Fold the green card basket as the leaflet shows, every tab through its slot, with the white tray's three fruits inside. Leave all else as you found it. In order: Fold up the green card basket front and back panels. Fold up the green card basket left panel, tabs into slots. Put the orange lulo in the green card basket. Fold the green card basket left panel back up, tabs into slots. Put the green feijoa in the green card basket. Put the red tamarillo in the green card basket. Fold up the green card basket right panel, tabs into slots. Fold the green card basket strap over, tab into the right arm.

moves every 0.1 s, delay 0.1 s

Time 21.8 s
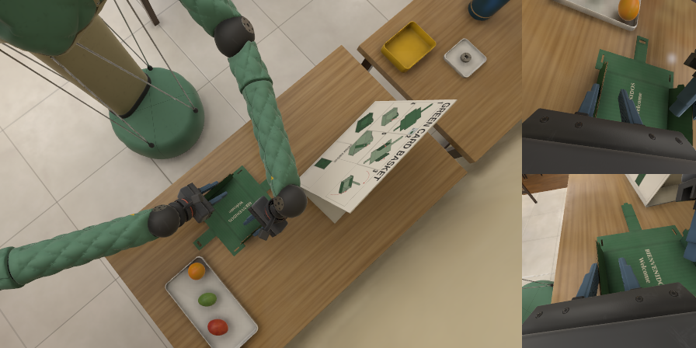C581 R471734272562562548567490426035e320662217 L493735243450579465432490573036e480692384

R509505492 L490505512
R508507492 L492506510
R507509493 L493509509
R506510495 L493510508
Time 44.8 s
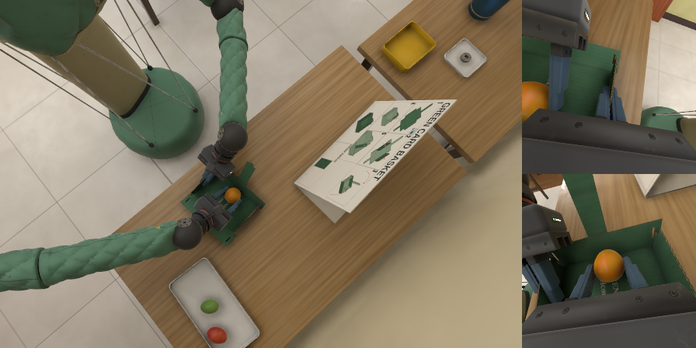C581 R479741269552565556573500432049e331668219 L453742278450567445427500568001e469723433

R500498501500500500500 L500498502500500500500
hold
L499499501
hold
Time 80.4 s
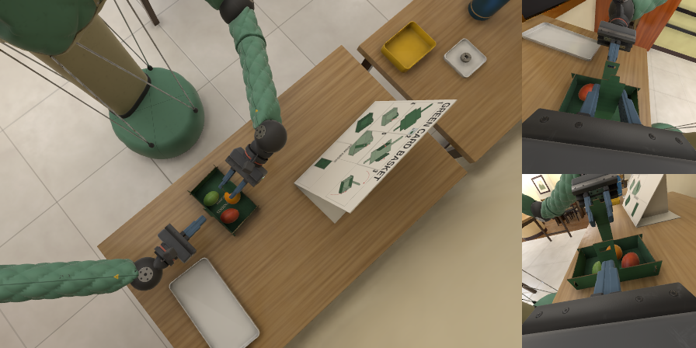C581 R459724250564531570574500433000e306660219 L475715268444555438426500567033e481711423

L497503498514500487500
L497503498514500487500
L497503498514500487500
L497504499513500487500
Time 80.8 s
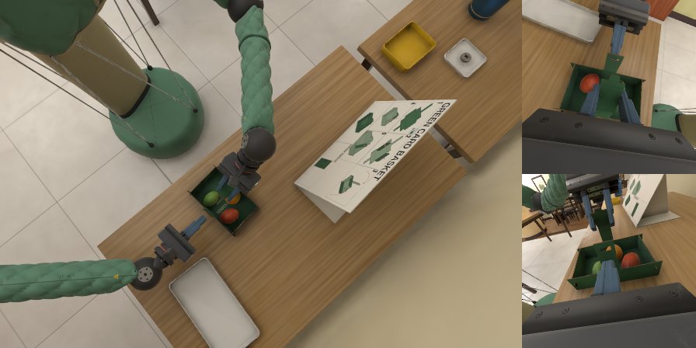C581 R459724250564531570574500433000e306660219 L474717267457576452426500567033e489701416

L497503499513500488500
L497503499514500488500
R500498502 L498503500514500487500e504479470
R503498505 L498504500514500487500
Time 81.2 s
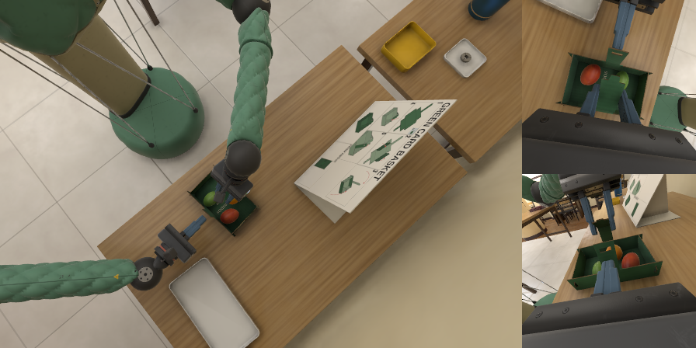C581 R459724250564531570574500433000e306660219 L473720266473591469426500567033e493692406

R505498508 L498504500514500488500
R507498509 L499504501514500488500
R507499509 L500504501514500487500
R505499508 L499504501514500487500
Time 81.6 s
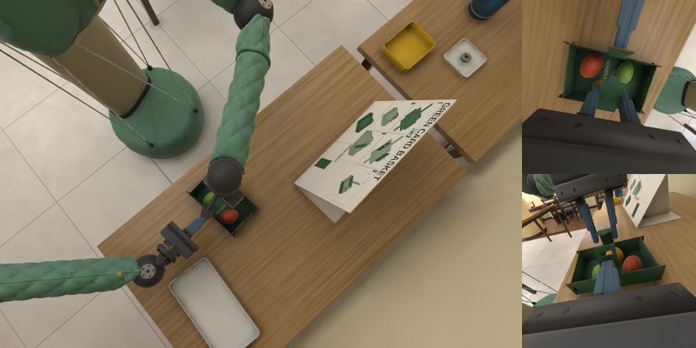C581 R462724253564531570574500433000e308662219 L473722265491599490426500567033e494683394

R504499506 L499503501512500489500
R503499505 L499501502508500493500
R503499505
R503499505
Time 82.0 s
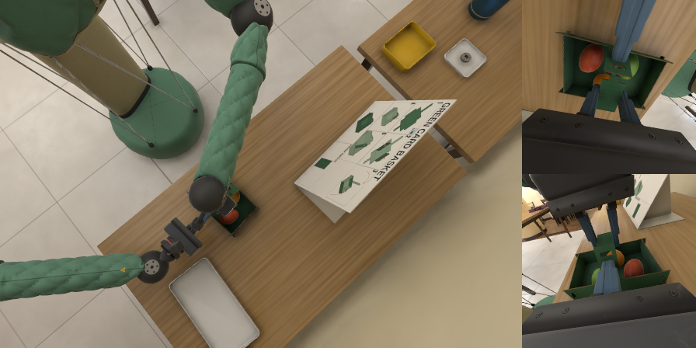C581 R463724255564531570574500433000e309663219 L473724265505600505426500567033e493678388

R503499505
R502499504
R502500504
R501500504
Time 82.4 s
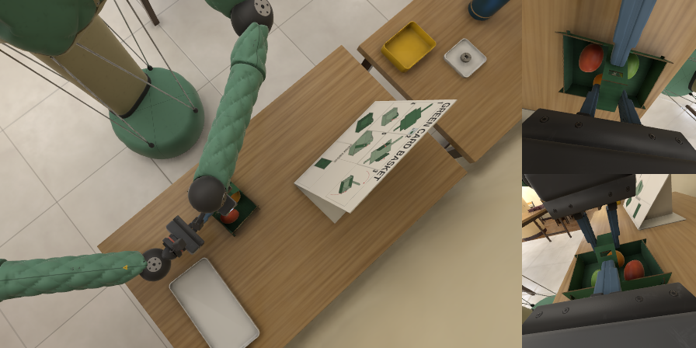C581 R465724256564531570574500433000e310664219 L473724266505600504426500567033e493678388

R502501504 L499497500
R502501504 L499497500
R502502505 L498498500
R502502505
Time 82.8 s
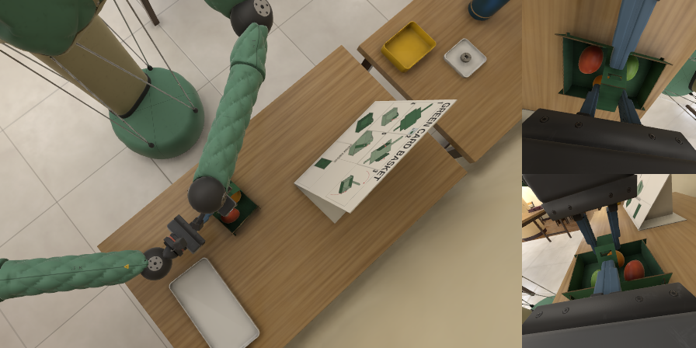C581 R465724257564531570574500433000e310664219 L473724265505600505426500567033e493678388

R503502505 L497498499499500501500
hold
R502502505
R501501503
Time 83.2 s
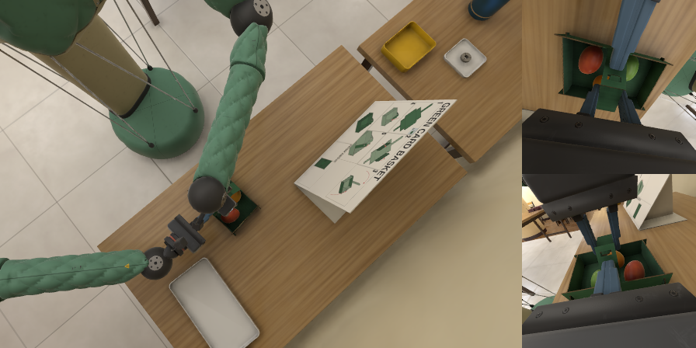C581 R465724257564531570574500433000e311664219 L473725265505600505426500567033e493678387

R499499501
R496498499
R494497496
R490495491
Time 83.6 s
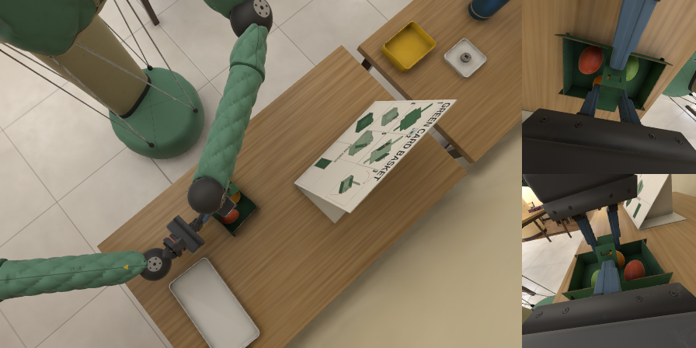C581 R464724256564531570574500433000e309663219 L472725265504600504426500567033e492678387

R488495488
R491496493
R497497499
hold
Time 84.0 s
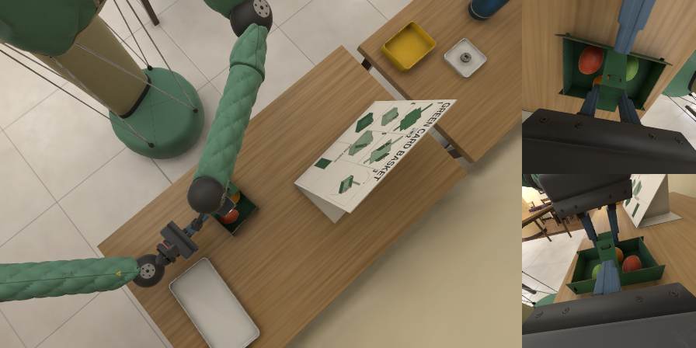C581 R461723252564531570574500433000e307661219 L472724265504600504426500567033e493678387

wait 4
L499497502
hold
L500497501
hold
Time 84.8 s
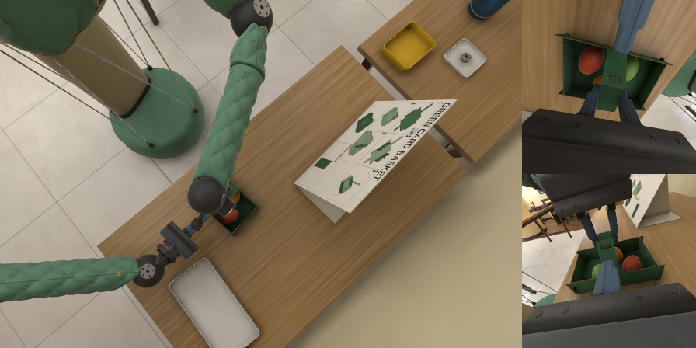C581 R461723252564531570574500433000e307661219 L472724265504600504426500567033e493678388

hold
R491496497498500502516 L499498501500500500523
R482492493496500504532 L499495502
R478490491495500504500 L499482502e498496493
